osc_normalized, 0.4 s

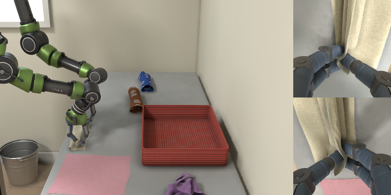R 394 -111 827, 4 1 -100, 100 -1 4, 0, tips 0 -5 146, 12 5 148, -12 5 147. L 395 104 828, 4 0 -100, -100 1 -4, 0, tips 0 5 144, 12 -5 147, -12 -6 147. Base. Camera 677 -1503 1587, 0 93 -37, 100 0 0

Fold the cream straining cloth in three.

[0.065, -0.003, -0.001, 0.000, 0.000, 0.000, 0.99, 0.000, -0.026, 0.020, 0.000, 0.021, 0.012, 0.000, 0.021, 0.012, 0.060, 0.003, 0.000, 0.000, 0.000, 0.000, 1.00, 0.000, 0.026, 0.015, 0.000, -0.022, 0.013, 0.000, -0.019, 0.009, 0.000, 0.000, 0.000]
